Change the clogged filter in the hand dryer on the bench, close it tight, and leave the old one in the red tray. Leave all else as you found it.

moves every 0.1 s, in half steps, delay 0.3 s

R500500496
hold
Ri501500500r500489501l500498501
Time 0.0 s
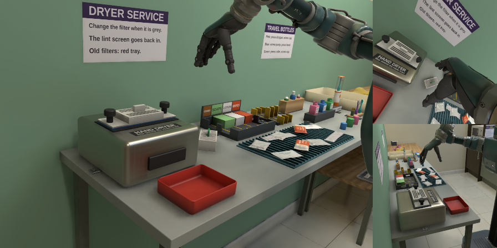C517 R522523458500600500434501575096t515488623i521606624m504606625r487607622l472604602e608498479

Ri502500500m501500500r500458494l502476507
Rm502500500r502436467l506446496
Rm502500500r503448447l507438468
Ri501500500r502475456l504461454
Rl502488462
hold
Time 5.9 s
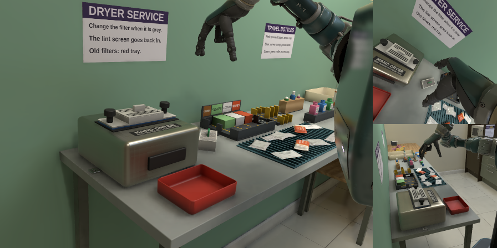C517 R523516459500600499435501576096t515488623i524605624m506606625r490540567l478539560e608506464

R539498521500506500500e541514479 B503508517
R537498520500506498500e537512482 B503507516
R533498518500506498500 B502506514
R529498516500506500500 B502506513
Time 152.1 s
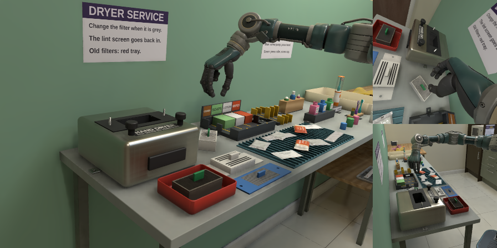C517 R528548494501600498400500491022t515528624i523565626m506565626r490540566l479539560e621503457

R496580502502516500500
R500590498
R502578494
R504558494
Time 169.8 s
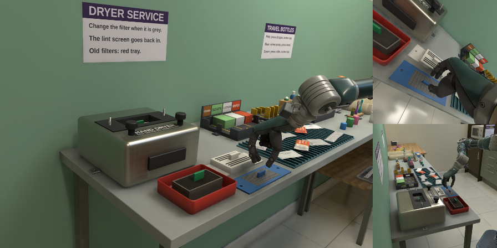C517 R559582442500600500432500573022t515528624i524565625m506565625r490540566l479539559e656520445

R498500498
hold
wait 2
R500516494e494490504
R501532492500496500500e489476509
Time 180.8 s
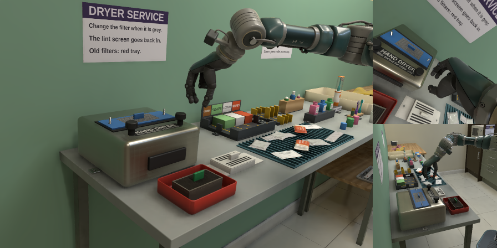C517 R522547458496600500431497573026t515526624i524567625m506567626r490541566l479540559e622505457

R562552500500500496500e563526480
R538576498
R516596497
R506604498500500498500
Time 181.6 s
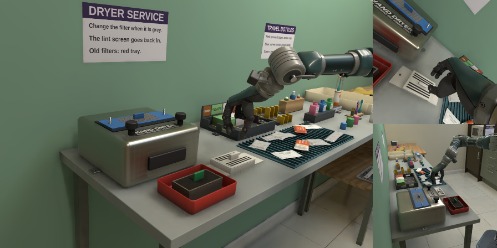C517 R542572458500600500432500573026t515526624i524567625m506567626r490540566l479540559e641511452

hold
hold
hold
hold
hold
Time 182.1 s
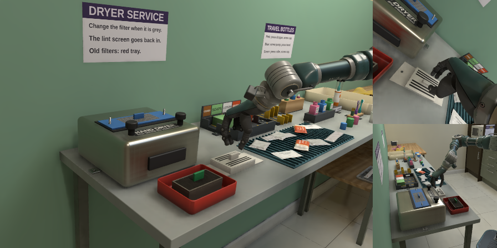C517 R542576458500600500432500573026t515526624i524567625m506567626r490540566l479540559e640510453

R500498498
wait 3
R502516496
R504532496
R504540496
R502534498
R502522498
hold
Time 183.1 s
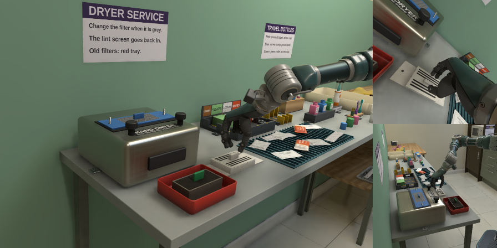C517 R542580458500600500432500573026t515526624i524567625m506567626r490540566l479540559e639510453

hold
hold
Rt500505500i500495500m500494500
hold
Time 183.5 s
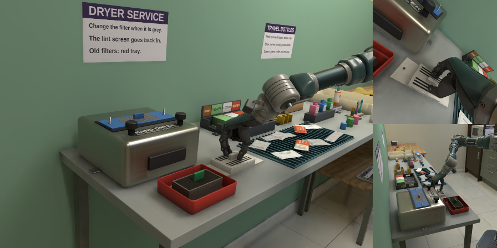C517 R543584458500600500432500573026t515526624i524567625m506567626r490540566l479540559e638510454

Rt500505500i500495500m500494500
Rt500504500i500495500m500494500
Rt500504500i500495500
Rt500504500i500495500
Rt500505500
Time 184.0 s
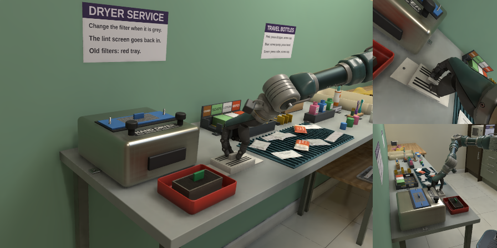C517 R543584458500600500432500573012t515532624i524560626m506559626r490540566l479540559e638510454

Rt501506498i499497499m500496498
Rt501512495i499494497m500492496r500500497l500500498
Rt502514495i498493497m500491496
R502488498r500500497l501500497
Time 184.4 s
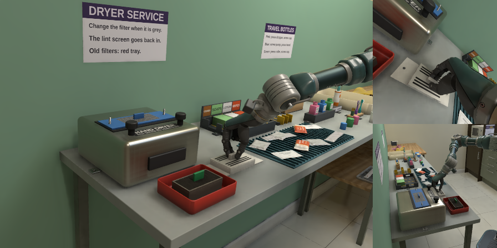C517 R543584458500600500432500573007t515535625i524557626m506557626r490540566l479540559e638510454

R502468498t502516494i498493497m499492496r500500497
R502440498500502500500t501517494i499492497m499492496l501501498e520510493
R500414498m499491496r500500497l500500498
R500398498r500500497l500500498
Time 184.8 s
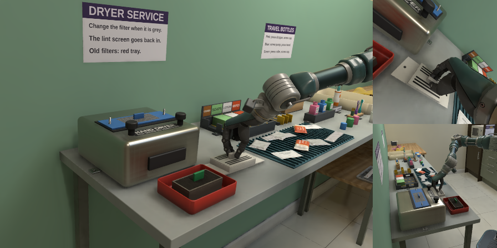C517 R543582458500600500432500573005t515536624i523557625m506555625r490540562l479540556e639510453

R500390498
R502392498r500501497l500501498
R500396498502500500500
R502412498
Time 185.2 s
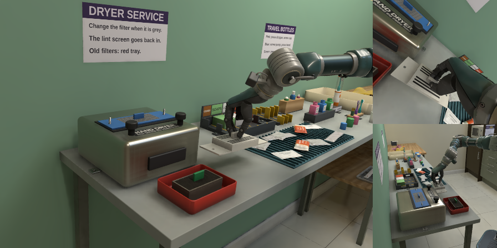C517 R542560458500600500432500574005t515536624i524556625m506555625r490540559l479540554e642511452

R500432498r499501499l500501498
R500458498
R500480498
Rr500501499
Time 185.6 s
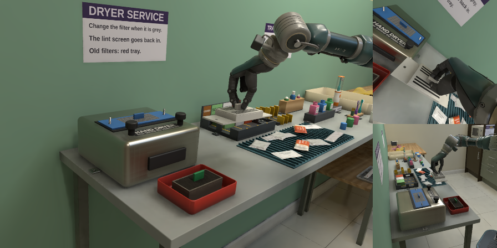C517 R543545458500600500432500574005t515536624i524556625m506555625r490541557l479541552e641511453

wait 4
R502500498
hold
hold
R502498496
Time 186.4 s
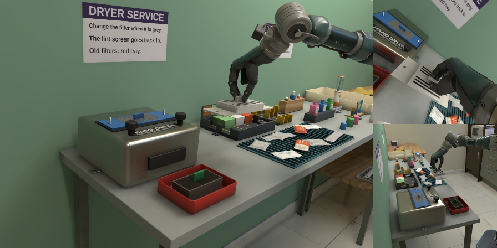C517 R543543458500600500432500574005t515536624i524556625m506555625r490542556l478542551e640510453

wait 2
B503500500
B511501500
B523503500
B536504500
B546505500
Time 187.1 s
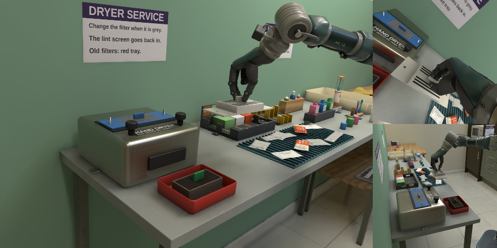C517 R542543458500600500432500574005t515536624i524556625m506555625r490542556l478542551e639510453

B552506500
B555506500
B556506500
B553505499
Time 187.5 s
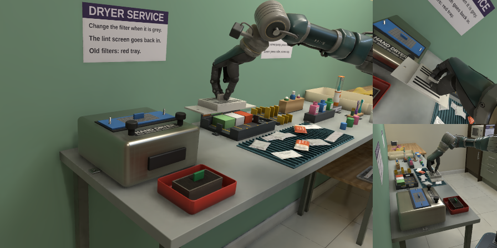C517 R524543460500600500432500574005t515536624i524556625m506555625r490542556l478542551e622510455

B547505499
R504498498 B538504500
B527503500
Rt500516494r500501500 B514502500
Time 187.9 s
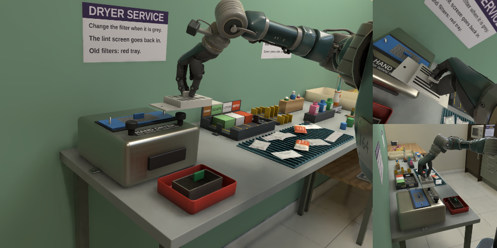C517 R502543462500600500432500574005t515536624i524556625m506555625r490542556l478542551e601510457

hold
hold
hold
hold
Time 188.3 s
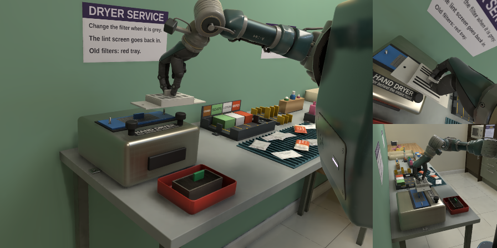C517 R496543463500600500432500574005t515536624i524556625m506555625r490543556l478542551e594511457

hold
hold
hold
hold
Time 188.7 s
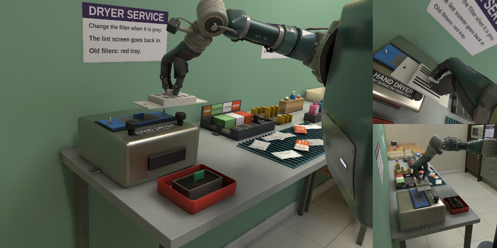C517 R496543463500600500432500574005t515536624i524556625m506555625r490543556l478542551e594510457

R481498491
R459498483
R432498474500498500500
R422500471
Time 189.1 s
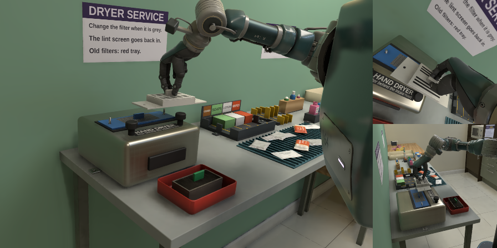C517 R493543462500600500432500574005t515536624i524556625m506555625r490543556l478542551e592510458

R426502473
R442506478
R467516486
R483524491500498502500
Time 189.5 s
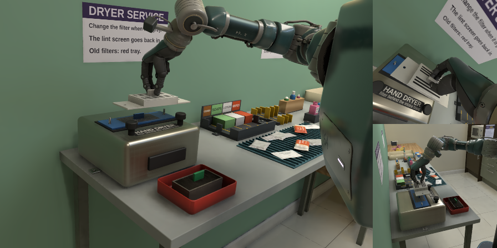C517 R480543458500600500432500573005t515536624i524556625m506555625r490543556l478542551e577506461

R496520494
hold
hold
hold
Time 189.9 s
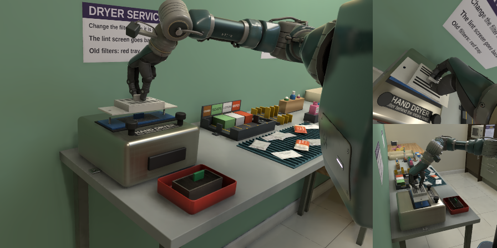C517 R475547456500600500431500573005t515536624i524556625m506555625r490543556l478542551e572505461

R502498498
hold
R504498500
hold
Ri499493498
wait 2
